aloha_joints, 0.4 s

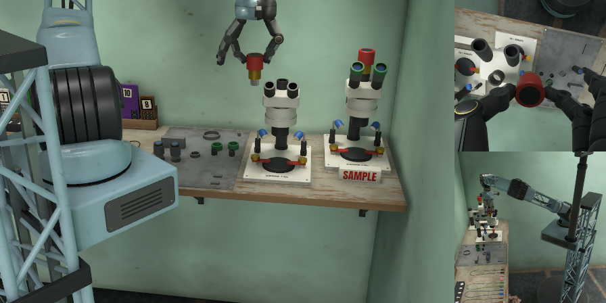R joints -65 60 -84 94 -120 -83 20, 714 214 353, 0 0 -100, -71 71 0, 41, tips 0 -34 175, 30 94 176, 0 30 178, -30 98 175. Torso joints 604. Base. Camera -305 -753 717, 62 66 -43, 73 -69 -1
[-1.134, 1.045, -1.459, 1.636, -2.094, -1.444, 0.345, 0.27, 0.000, -0.034, 0.175, 0.030, 0.094, 0.176, 0.000, 0.030, 0.178, -0.030, 0.098, 0.175, 0.604, 0.000, 0.000, 0.000]

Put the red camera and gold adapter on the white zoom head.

[-0.963, 1.056, -1.442, 1.461, -2.096, -1.512, 0.334, 0.18, 0.000, -0.014, 0.169, 0.030, 0.094, 0.176, 0.000, -0.001, 0.165, -0.030, 0.095, 0.176, 0.605, 0.000, 0.000, 0.000]
